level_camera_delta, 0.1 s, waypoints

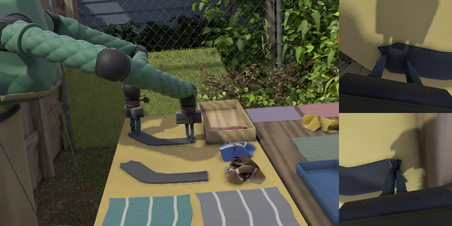R 42 664 1942, 0 100 0, 100 0 -4, 7. L -212 659 2089, 0 100 0, 52 0 -85, 45. Base. Camera 679, -2 27 96, 100 8 0

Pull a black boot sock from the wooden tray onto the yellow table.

R500502499500500500501 L500499499500499500500
